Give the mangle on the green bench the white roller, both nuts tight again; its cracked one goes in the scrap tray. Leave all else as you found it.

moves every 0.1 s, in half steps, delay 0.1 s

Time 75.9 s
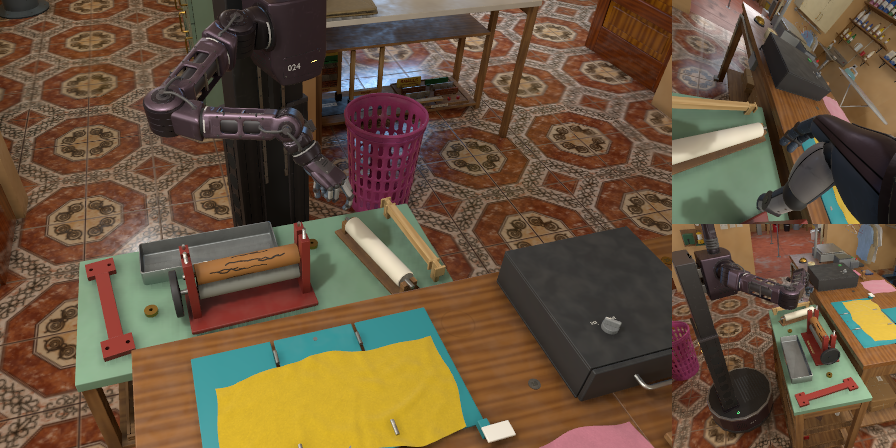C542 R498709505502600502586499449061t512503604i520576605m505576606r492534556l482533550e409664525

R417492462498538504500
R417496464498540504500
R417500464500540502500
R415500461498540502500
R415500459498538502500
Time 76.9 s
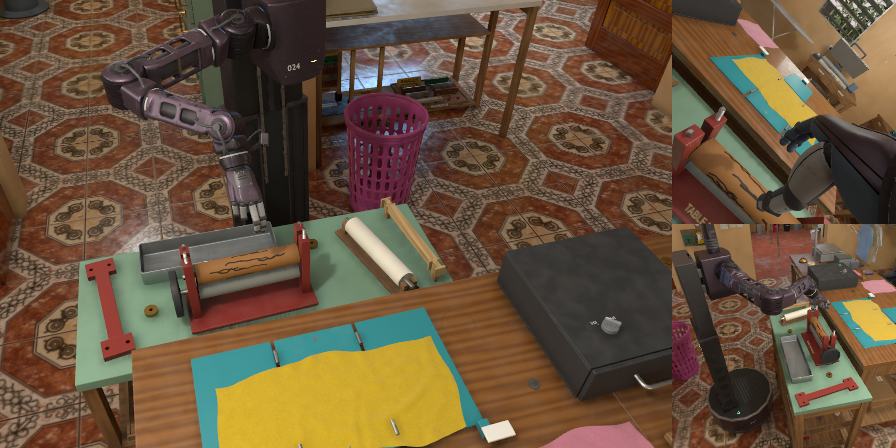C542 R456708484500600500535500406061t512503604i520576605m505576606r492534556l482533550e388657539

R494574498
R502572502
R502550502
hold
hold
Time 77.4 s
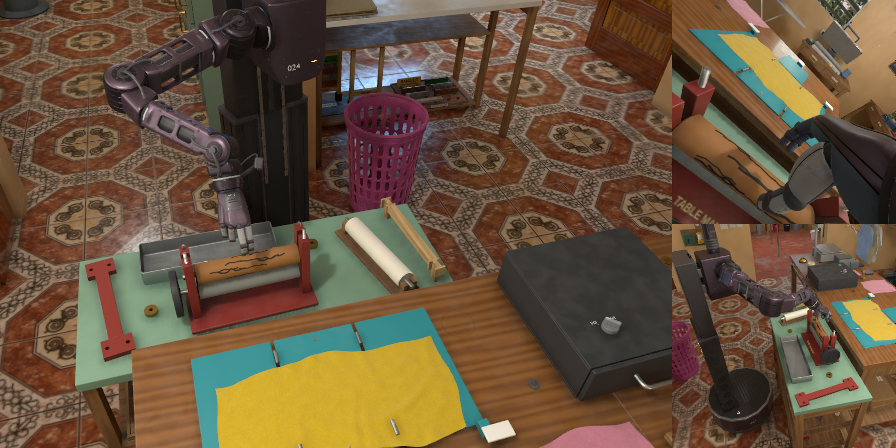C542 R454723483500600500532500405061t512503604i520576605m505576606r492534556l482533550e390661538

R502498502
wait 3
R502498500
R504500500
R504500500
hold
hold
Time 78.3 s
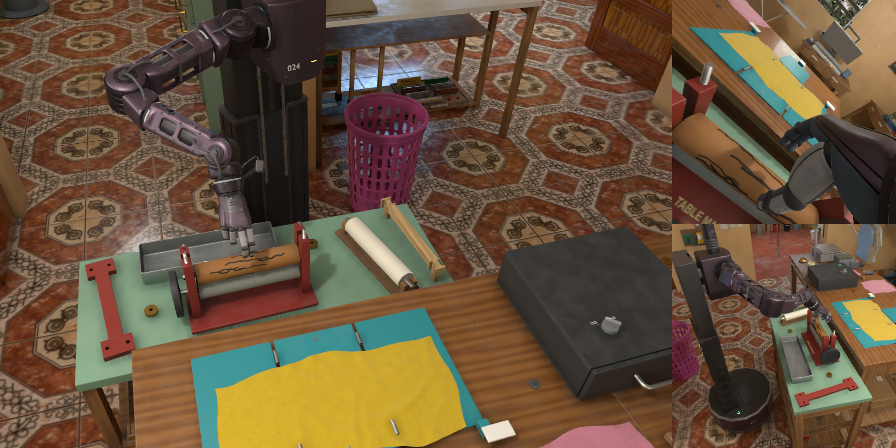C542 R455723483500600500532500405061t512503604i520576605m505576606r492534556l482533550e390661537

R500522502
R500546502e510510492
R502562502e512512490
R504560502498502500500
R502558502
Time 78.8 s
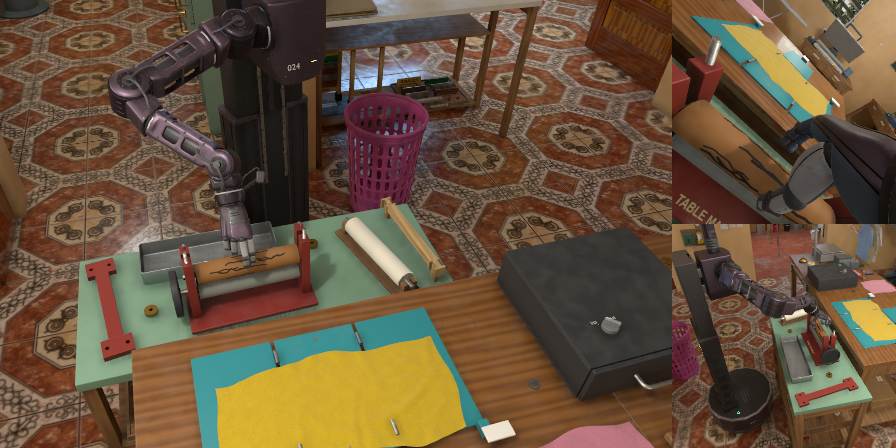C542 R455733483500600500532500405061t512503604i520576605m505576606r492534556l482533550e392663536

R500552504
R500530502
hold
R502502504
Rt500505500i500495500m500495500
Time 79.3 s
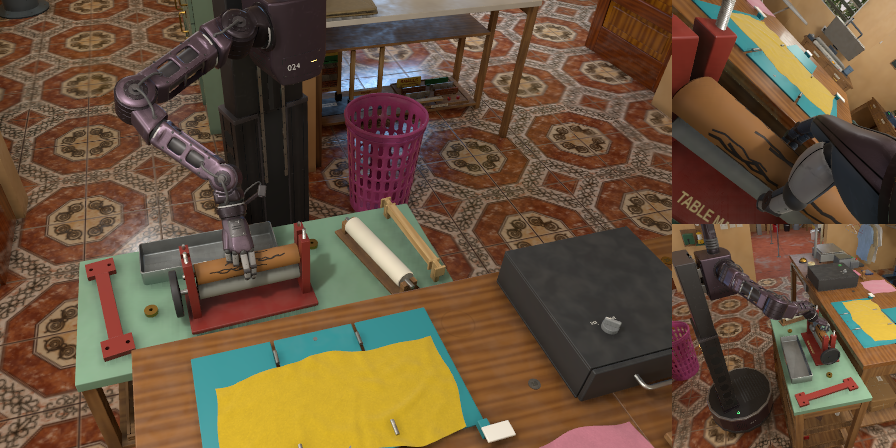C542 R454740483500600499531499405061t512503604i520576605m505576606r492534555l482533550e394666535

R502502502
Rt500505500i500495500m500495500
Rt500505500i500495500m500495500
Rt500504500i500495500m500495500
Rt500504500i500495500m500495500
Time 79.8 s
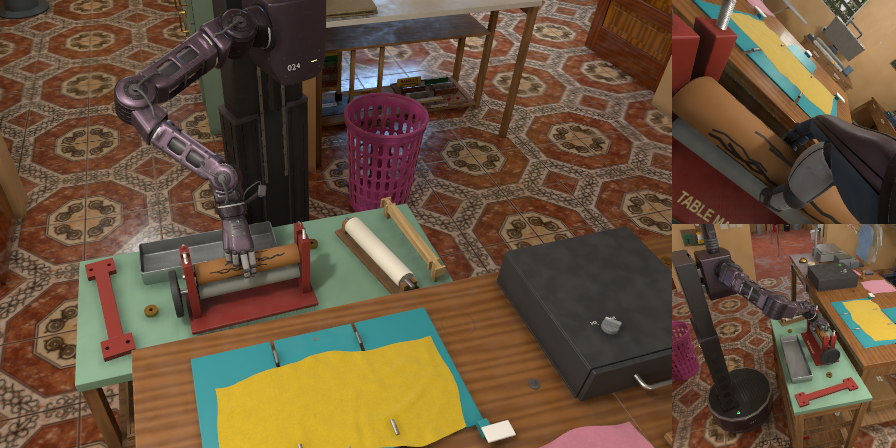C542 R454740483500600499531499405046t512510604i520568605m505568606r492534555l482533550e394666535

Rt500504500i500495500m500494500
Rt500506500i500497500m500496499
Rt502521497i499490499m500490497r500500499l500501498
Rt503535490i499484497m499484494r500500498l501500498
Rt504538487i499482496m499482494r500500498l501500498
Rt504539486i498480495m499480493r500500498l501500498
Rr500500498
Rr500500498l500500498
Rr500500498l500500498
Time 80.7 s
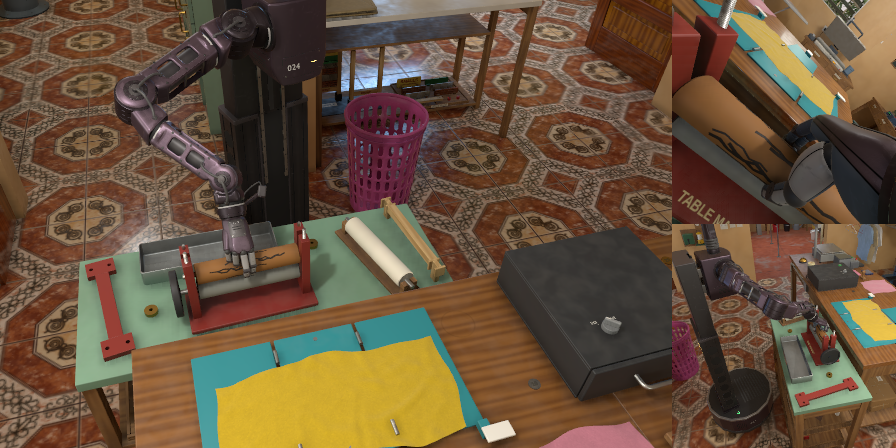C542 R455741483500600499532500405040t512513605i519565605m505565605r492535551l483533546e394666535

hold
R502492502t504538486i499480495r500500498l500500498
R502478502
R502466500
R502456502r499501498l500501499
R502448504
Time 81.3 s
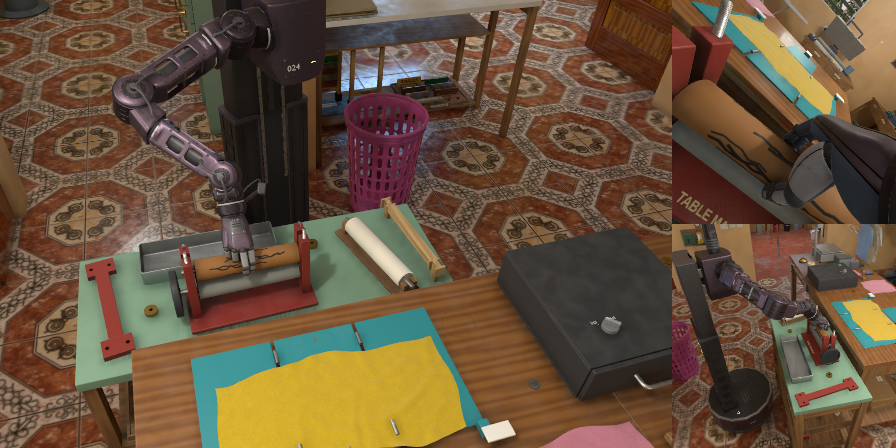C542 R454737483500600500531500405040t512513605i519565605m504565605r492535548l482533544e393665536

R502434504
R504424502500500498500
R504420502
R502422504
R502420504
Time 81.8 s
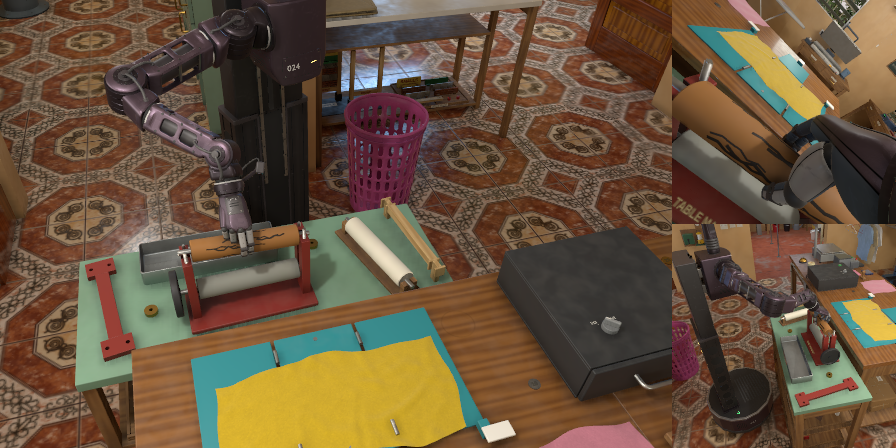C542 R455720483500600500532500405040t513512605i519565605m505565605r491536547l482534543e390660538

R502420502
R500420502
R485438518
R463466547500502500500
R442490572
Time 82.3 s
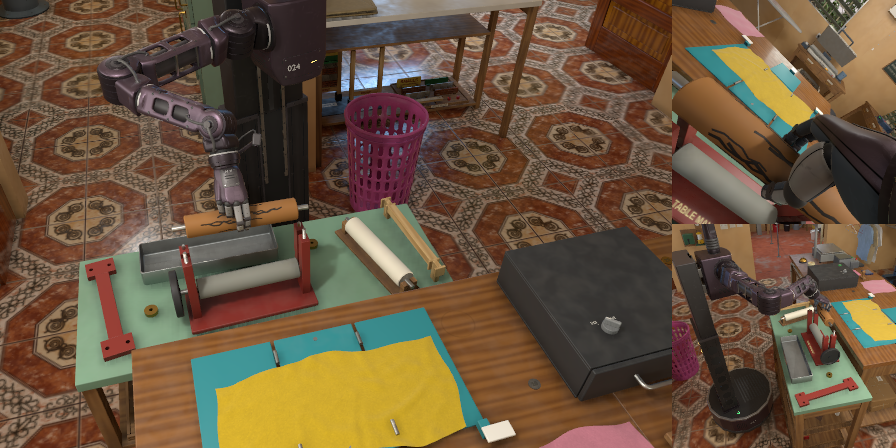C542 R452706486500600500531499405040t513513605i520565605m505565605r491536547l482534543e385655542

R433506586500502500500
R438528580500502500500e452472573
R452560565
R462584551500502500500
R467594545
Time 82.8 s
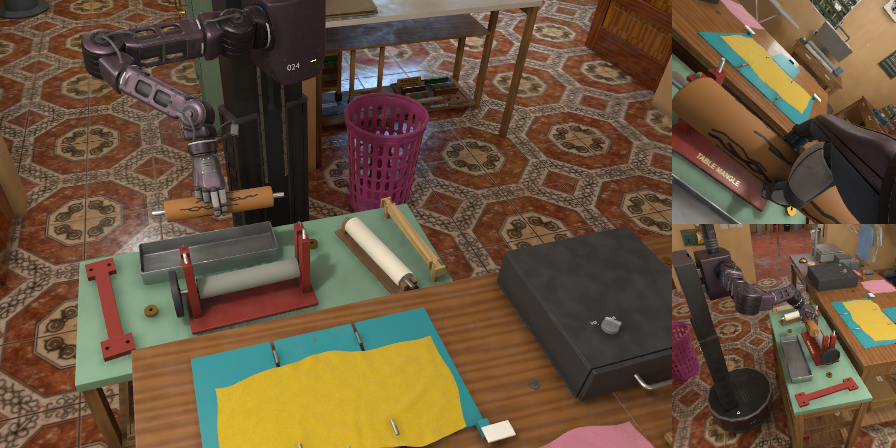C542 R437716503500600499529499404040t513513605i520565605m505565605r491536547l482534543e375649557

R467596545
R467594545
R467592545500502502500
R467592543
R471584539t502539486m500481494r500501499l500501500
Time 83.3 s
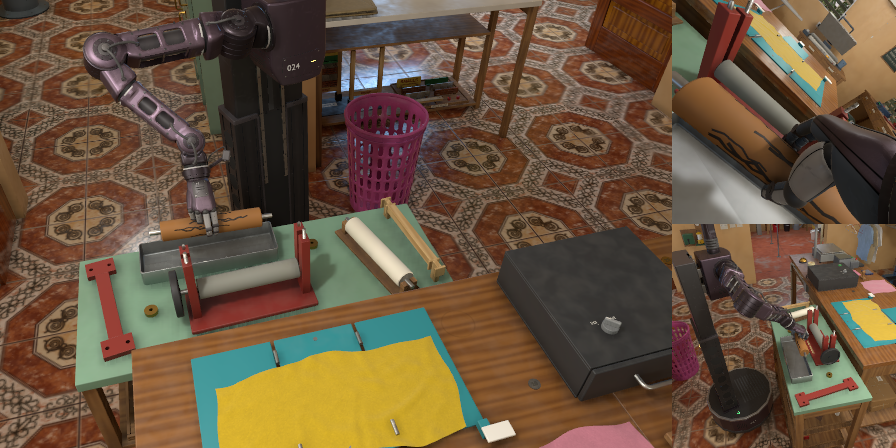C542 R428741514500600499528499404040t513513605i520565605m505565605r491536547l482534543e375652555

R477566531500500500500
R483542524
hold
hold
R502494500
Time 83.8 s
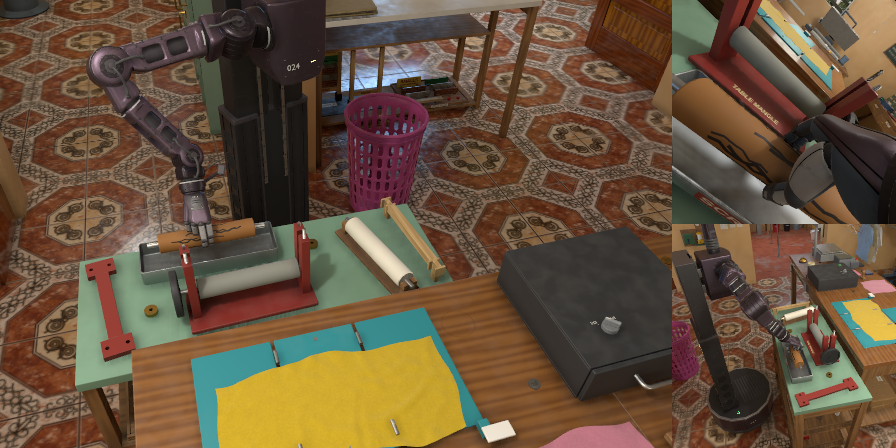C542 R424752518500600499528499404040t511513605i520565605m505565605r491536547l482535543e377655552

hold
R502498500
R502518498500504498500
R500538494500506498500
R502548494
R502544498t505538486
R502534502
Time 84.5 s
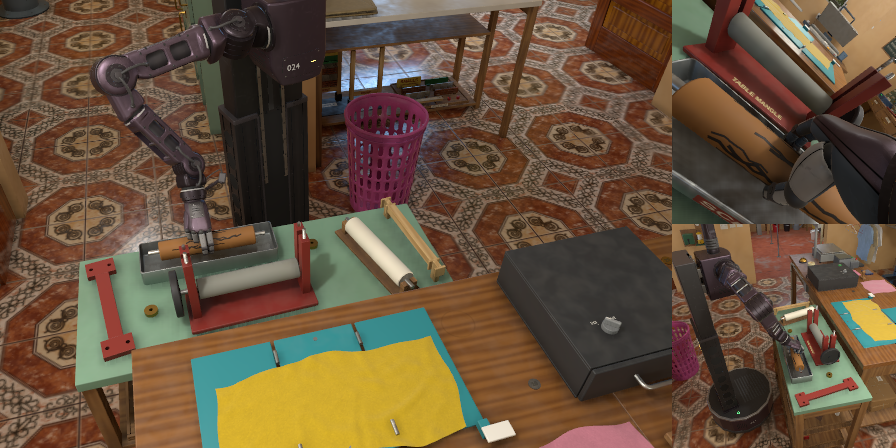C542 R424760517501600499526499403040t511513605i520565605m505565605r491536547l482535543e382661546

R502526504t504530491i499485497m500485496
R502512504t500511498i500495499m500495499
R502502502t499499500i500501500m500501500
R502502502502500500500t499497500i500503500m500503500
Rt499495500i500505500m500505500
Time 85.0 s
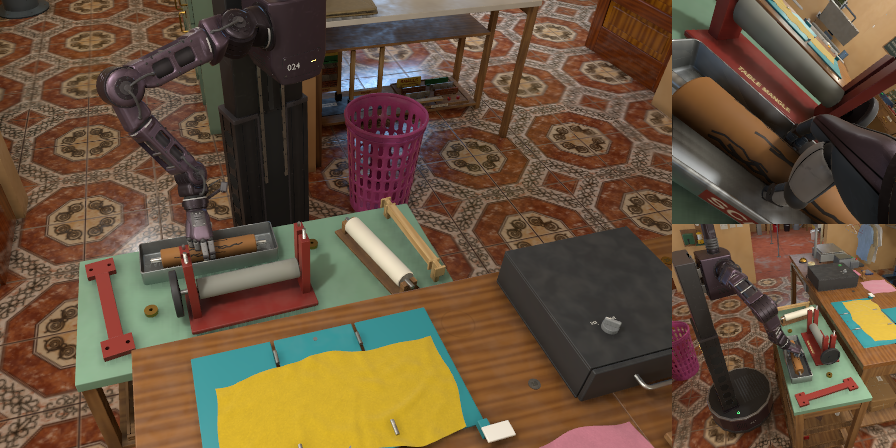C542 R424764517501600499526499403044t512511604i520566605m505567606r491536547l482535543e384663544

Rt500490499i500511500m500511500r500498504l501498502
Rt501493500i500508500m500507500l501498503
Rt501497500i500502500m500504500r500498508l500499505
Rt501501500l500499503
Rt501502500m500501499r500499506l500500502
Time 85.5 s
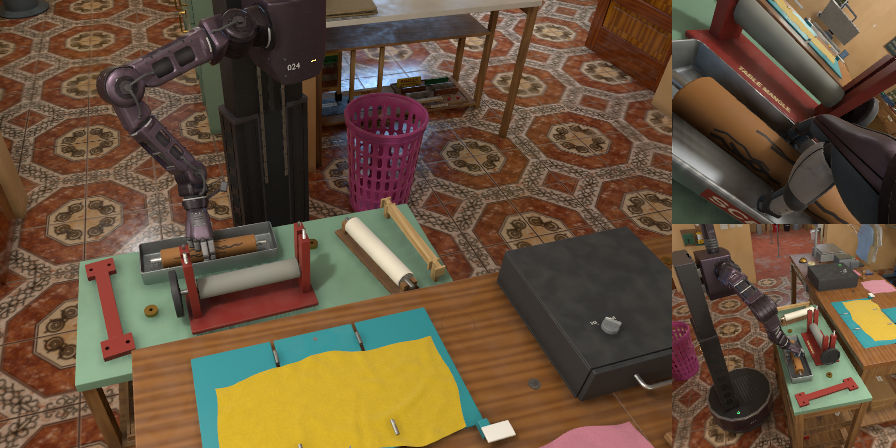C542 R424764517501600499526499403059t512503604i520575605m505573606r491534551l482533547e384663544

Rt501502500r500500506l500500501
Rr500500507l501500501
Rr500501506l501500501
R500506500m500503500l500500501
R500494500l500500501
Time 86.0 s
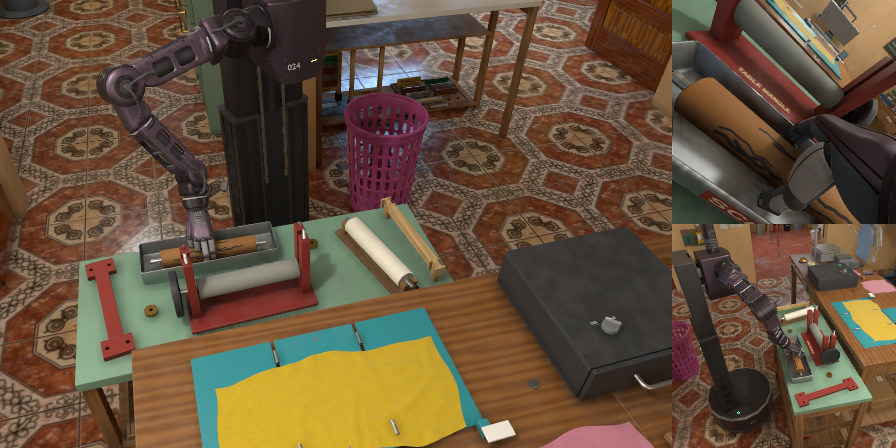C542 R425764517500600499526499403056t513505604i520574605m505573605r492533556l482533549e384663544

R500470500l500500501
R500444498
R502424502500500498500r500500497
R518426503500492498500t500498500i500503500m500502500r500500496
R544436501500480500500m500501500r500500496
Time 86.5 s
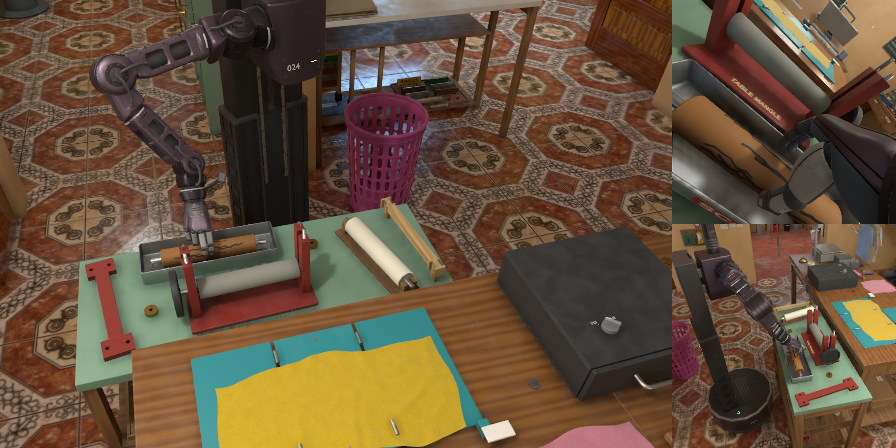C542 R424752517501600500526499403057t513505604i520574605m505575605r492534559l482533550e377655552

R568446498500468500500i500502500
R580448498500462500500
R582448498500460500500
R582448500500458500500
R582446500500458500500
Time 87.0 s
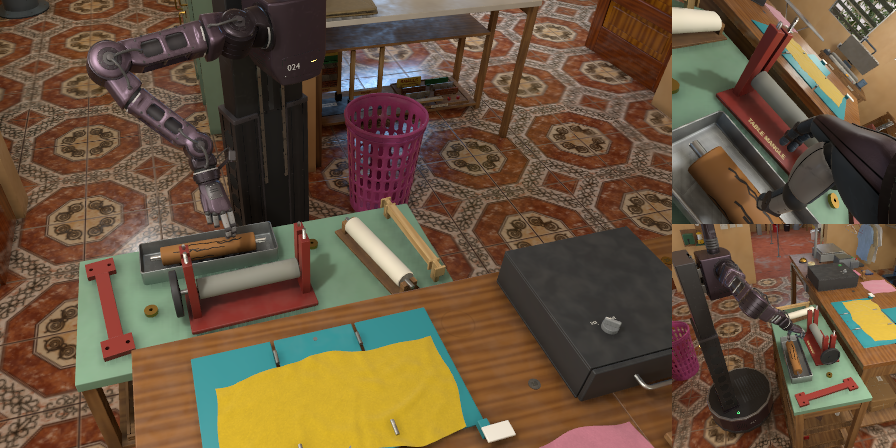C542 R441739517501600500552500415061t513503604i520576605m505576605r492534556l482533550e378653551

R582446498500460500500
R582446498500460500500
R582448498500460500500
R584452500500460500500
R584458500500460500500
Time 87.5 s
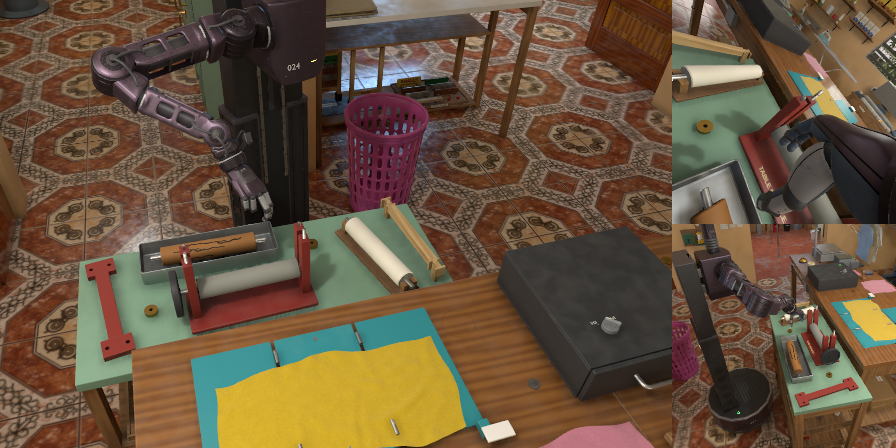C542 R461726517501600500578500438061t513503604i520576605m505576605r492534556l482533550e383656544

R584468500500460500500
R582478498500460500500
R578488500500460500500
R578496500500458500500
R578502500498460498500e563516456
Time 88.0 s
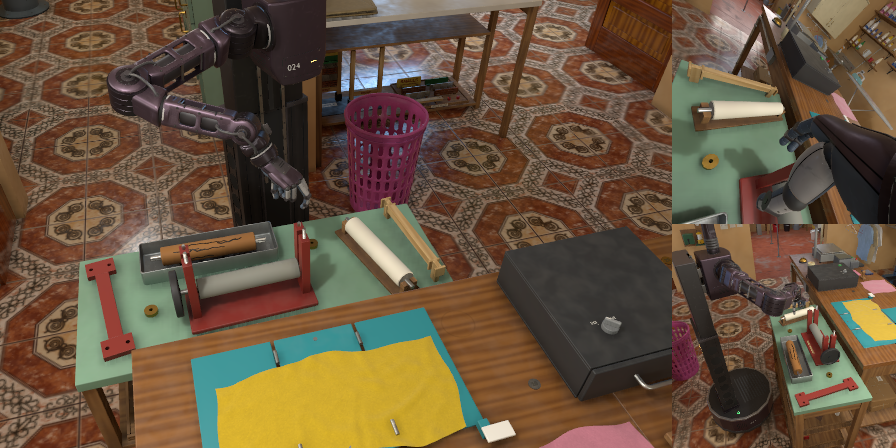C542 R481719517500600501595500468061t513503604i520576605m505576605r492534556l482533550e396662533

R580508500498460498500
R580518500498460500500
R584530500500460500500
R586542501500460500500
R586552501500460500500
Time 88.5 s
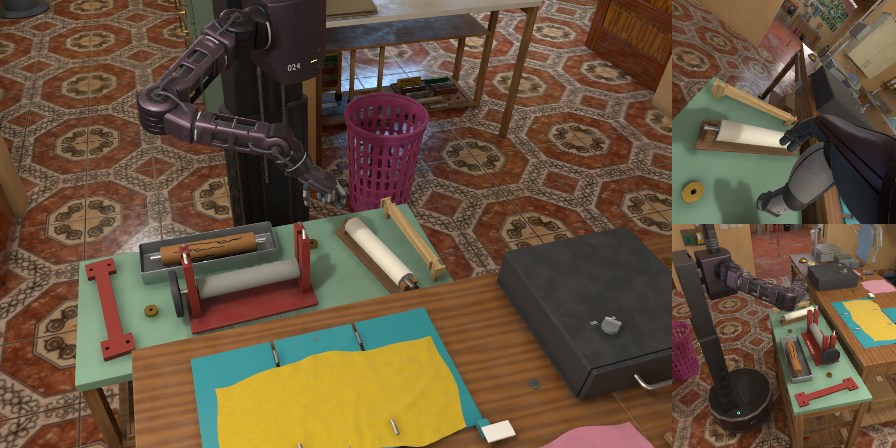C542 R501724517501600501600499502061t513503604i520576605m505576605r492534556l482533550e416668523

R582558500498460500500
R580562500498460500500
R580564500498460500500
R580566500498460500500
R572562500498464500500
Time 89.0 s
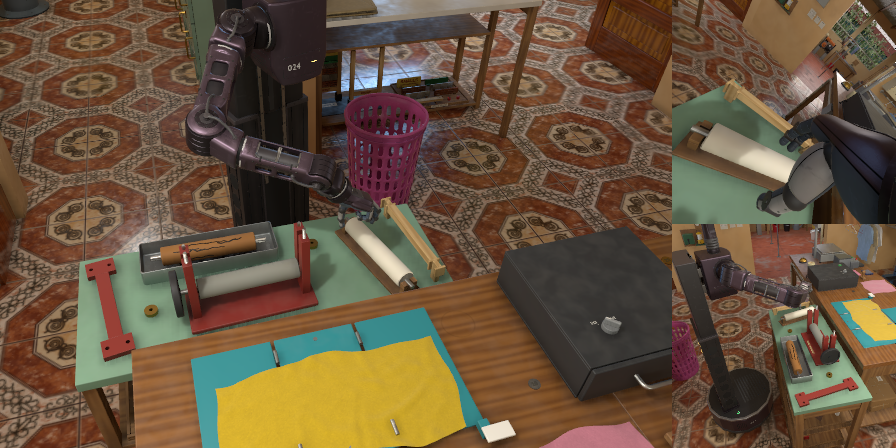C542 R522739517500600501593500536061t513503604i520576605m505576605r492534556l482533550e442679521

R560552502498470498500
R538534501498480498500
R518514501498490500500
hold
hold
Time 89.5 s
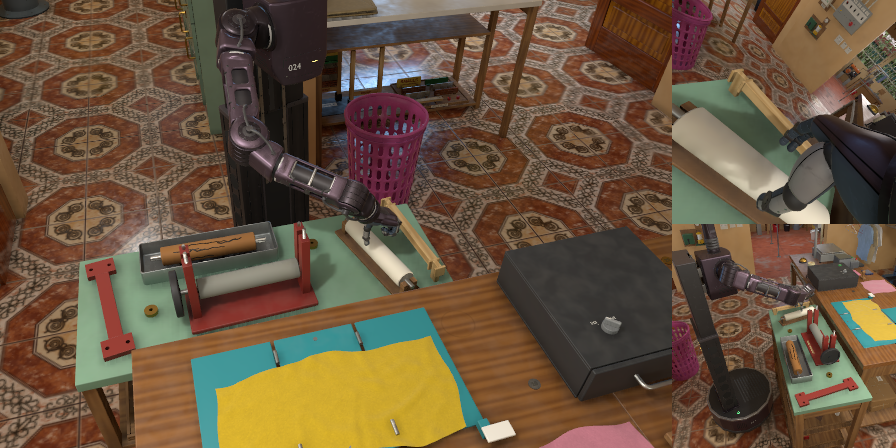C542 R533748517500600501585500553061t513503604i520576605m505576605r492534556l482533550e456685525

hold
hold
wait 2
R498500504
hold
hold
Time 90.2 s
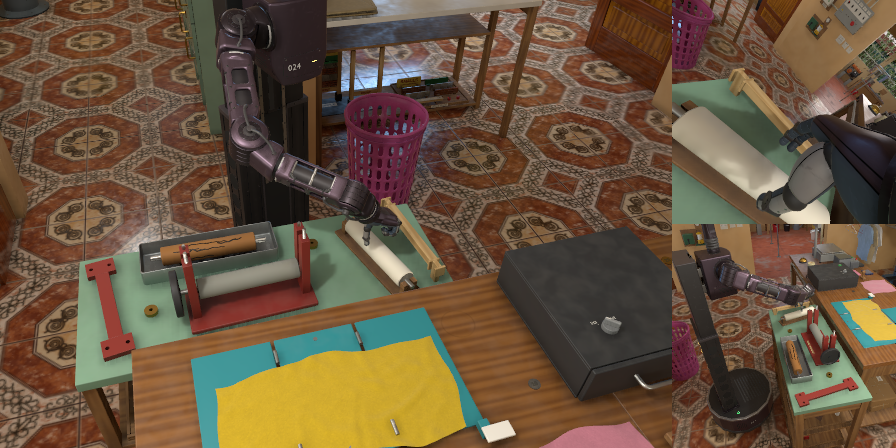C542 R532749517500600500585500553061t513503604i520576605m505576605r492534556l482533550e455685525

hold
R500524502
R500550502
R502564502e521530521
R502558502e523526519
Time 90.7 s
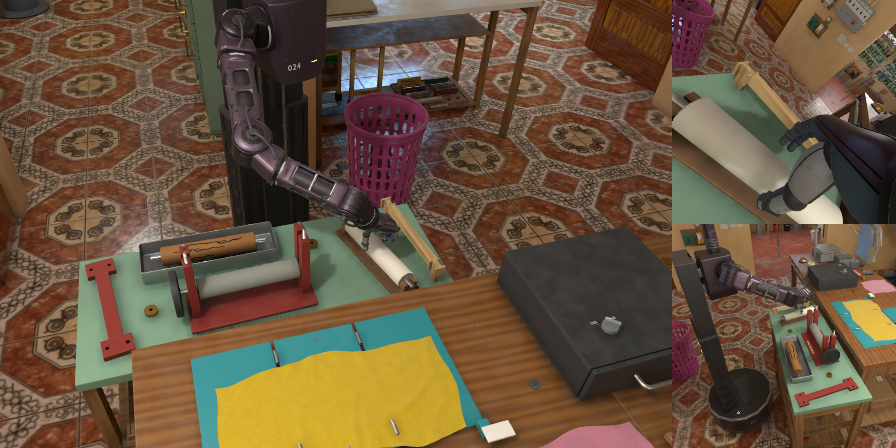C542 R532756517500600501585500553061t513503604i520576605m505576605r492534556l482533550e458689527

R500536502e514516512
Re504506504
hold
Rt500506500i500495500m500495500
R500502502500500500500
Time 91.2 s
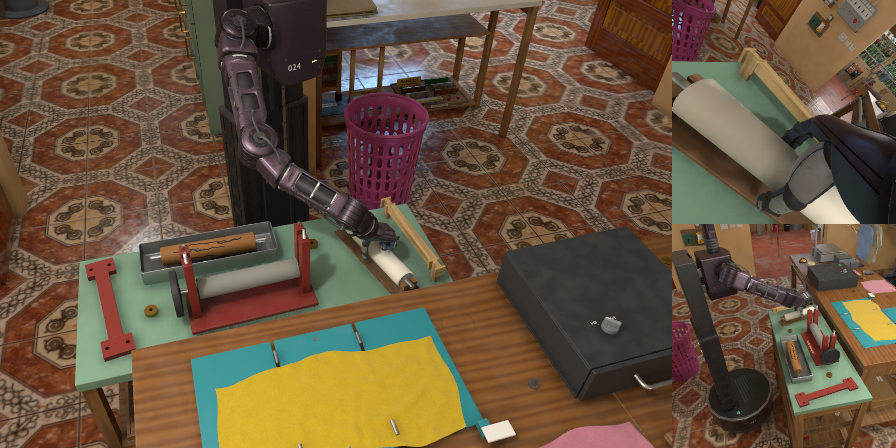C542 R532761517500600500585500553059t513504604i520575605m505575605r492534555l482533550e460691529

Rt500506500i500495500m500495500
Rt500505500i500495500m500495500
Rt500505500i500495500m500495500
Rt500505500i500495500m500495500
Rt500499500i500495500m500495500
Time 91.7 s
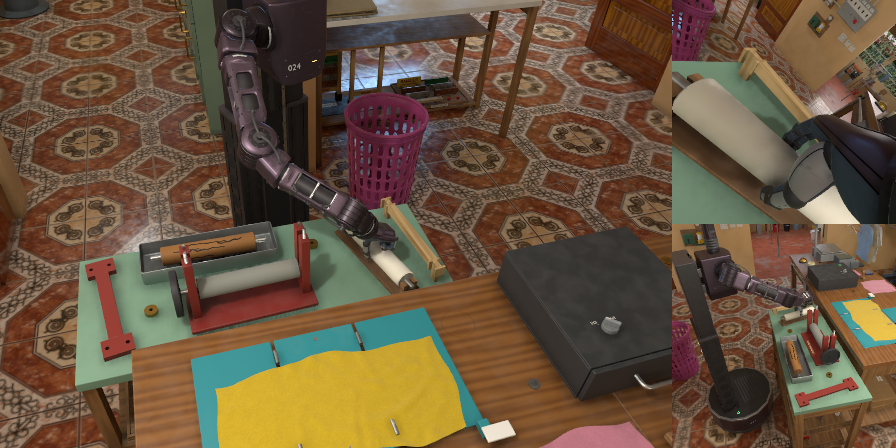C542 R532761517500600500585500553045t513511604i520568605m505568605r492534555l482533550e460691529

Rt500507500i500497500m500497500
Rt501522496i499490499m500491498r500500498l500500498
Rt503536489i498484496m499485495
Rt504538487i498481496m499483495r500500498l501500498
R500500502500500500500t504539486i498480495m499481494r500500498l501501498
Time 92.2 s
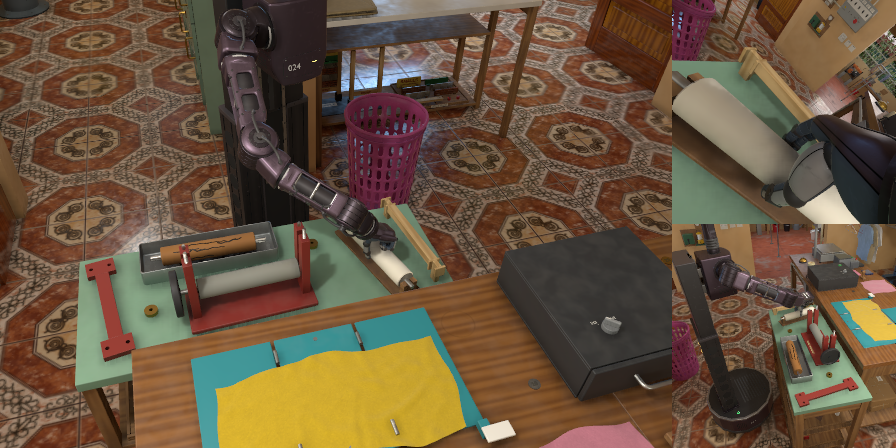C542 R532761517500600500584500554040t513513605i520565605m505565604r491535553l482533548e460691529

Rr500500498
Rl500500498
Rr500500498l500500498
hold
R500488502
R500468502r500500498l500501498
R502446500
R502430502
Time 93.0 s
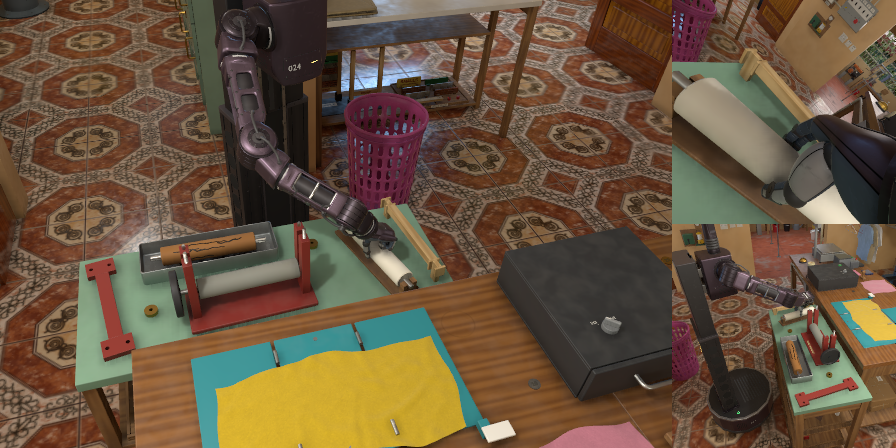C542 R532758517500600500585500553040t513513605i520566605m505566605r492535549l482534544e458689527

R490420500500508500500m500481494r500501498l500501499
R470412491500520500500
R451408481500532500500e415444471
R441406476500538500500e409438475
R439404478500540500500e412438483
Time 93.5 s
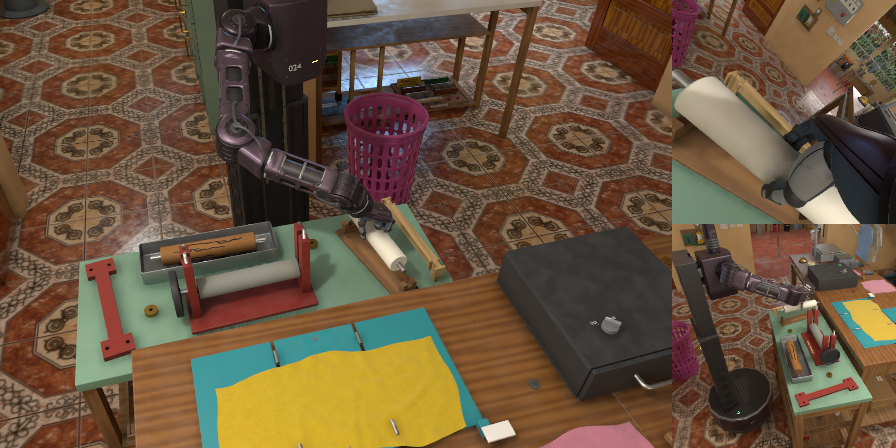C542 R525739513500600500592500540040t513513605i519566605m505566605r492536547l482535543e442677520

R441402478500542500500e414438491
R441402478500542500500e418442500
R441404478500542500500t502538485e422446506
R437410478502540500500e424450512
R435424476502540500500
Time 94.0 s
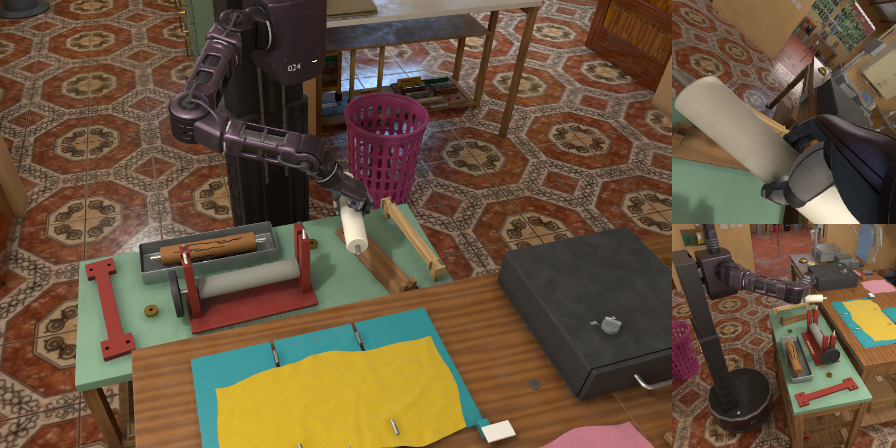C542 R510716507501600499600500505040t513513604i519566605m505566605r492536547l482535543e421663520

R435442476500540500500
R441458478500542500500
R445474480500542500500
R445484480500542502500
R443490478500540502500
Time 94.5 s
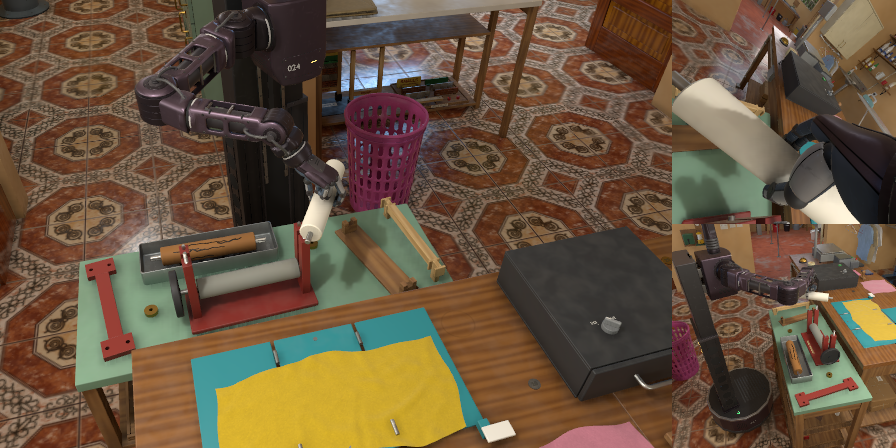C542 R495706500501600500595499470040t512513604i520565605m505566605r492536547l482535543e407658525

R441492478500540500500
R441496478500540500500
R441496478500540500500
R441494478498540500500
R441492478498540500500
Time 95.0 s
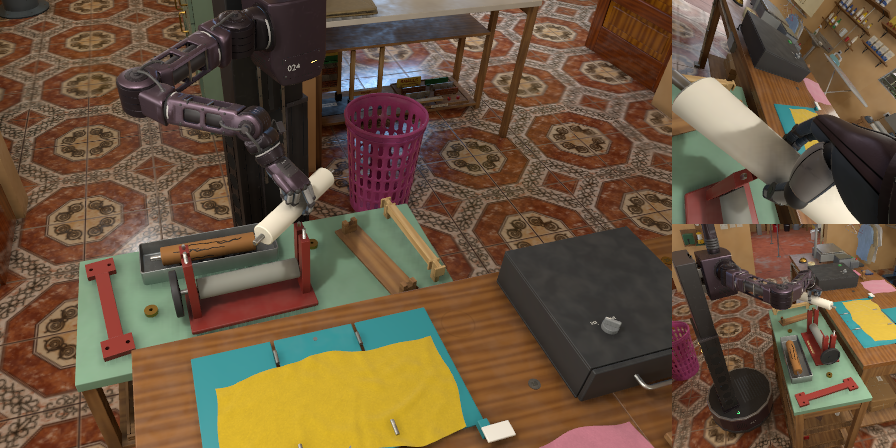C542 R480706494500600500579500439040t511513604i520565605m505566605r492536547l482535543e397657531

R441494480500540502500t505538486
R441494480500540502500
R441494478500542500500
R441494476498542500500
R441494478500540500500
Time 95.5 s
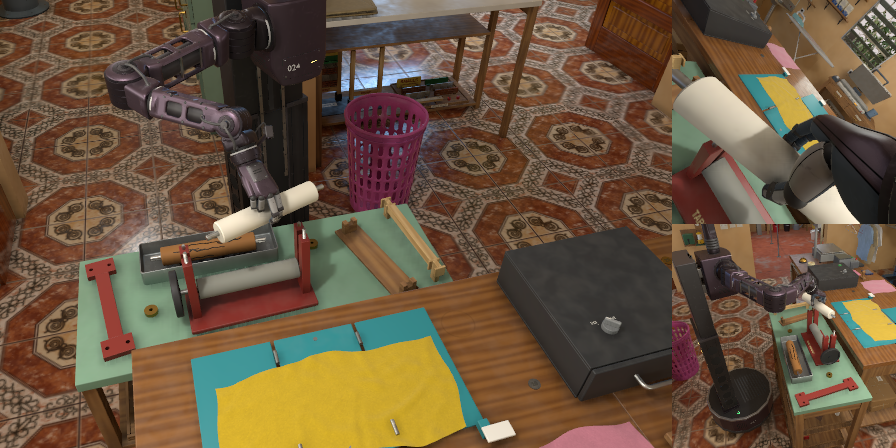C542 R465706487500600500553500415040t512513604i520566605m505566605r492536547l482535543e391656537

R445494480500538500500
R456510485500530502500
R478538493
R496552502
R504544504
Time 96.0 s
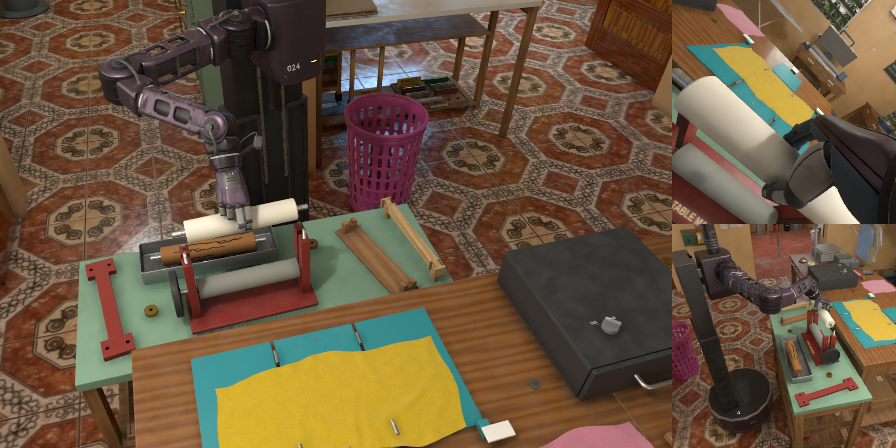C542 R454711483499600500532500405040t512513604i520566605m505566605r492536547l482535543e389657538

R502528504
hold
hold
hold
hold
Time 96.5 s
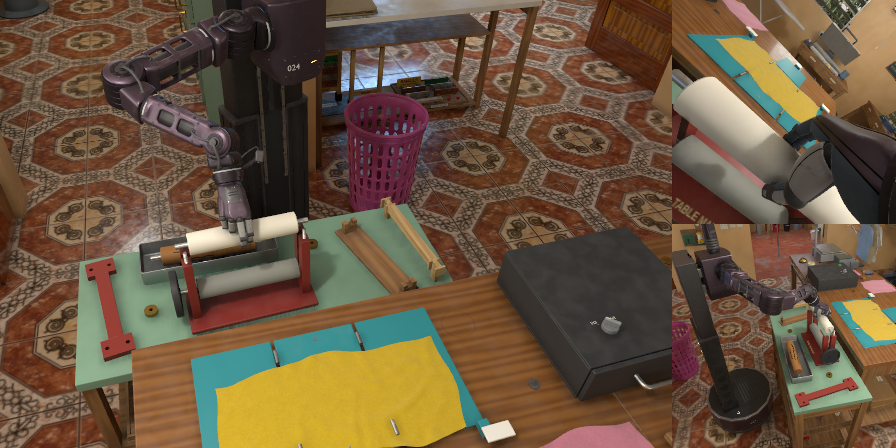C542 R455717483499600500532500405040t513513604i520566605m505566605r492536547l482535543e389658538

R502494502
R502496502
R504500504498502500500
R504508506
R504514506
R502518504
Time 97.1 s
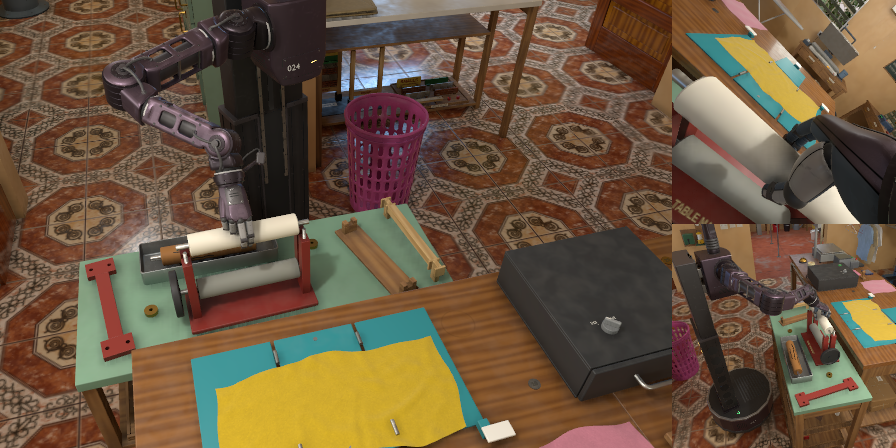C542 R455719483499600499531499405040t513513604i520566605m505566605r492536547l482535543e390658537

R500520502
R500520502
R502518502
R502512504
hold
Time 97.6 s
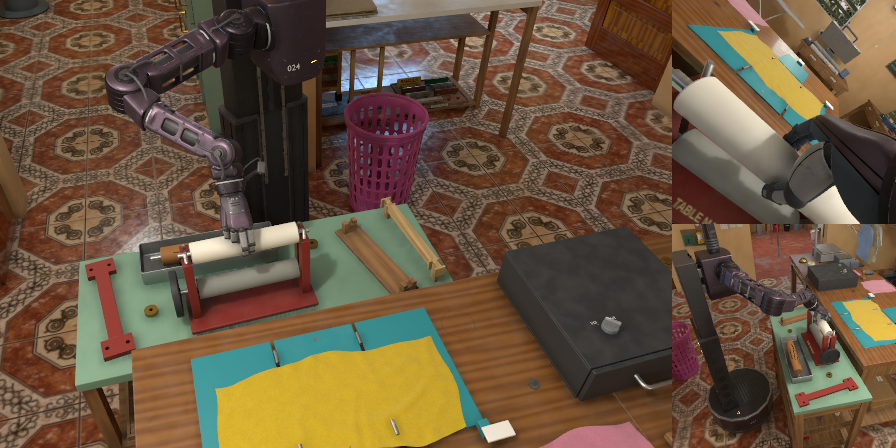C542 R455725483499600499531499405040t513513604i520565605m505566605r492536547l482535543e391660537

hold
hold
hold
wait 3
R502510504
R502528504500500502500e508502492
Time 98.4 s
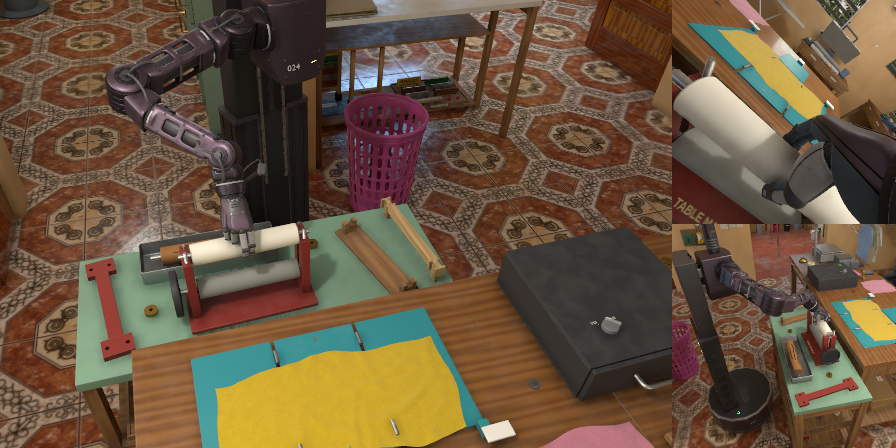C542 R455726483499600499531499405040t512513604i520565605m505566605r492536547l482535543e391660536

R502542504
R502544502
R500544504
R500552502
R500558502
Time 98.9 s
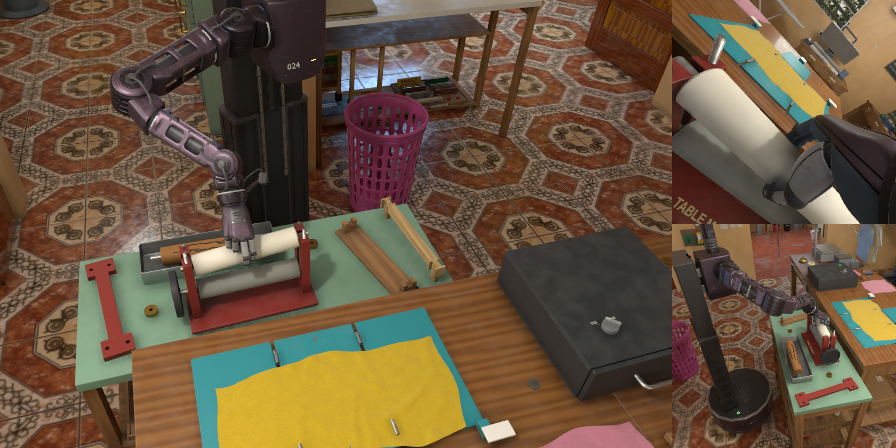C542 R455732483499600497531497405038t512513604i519564605m505564604r492536547l482535543e393662535

R500566504t503530492i499486498m500487497
R500564504t501511499i500496500m500496500
R502504492502500500500t500501500i500501500m500501500
Rm500501500
hold
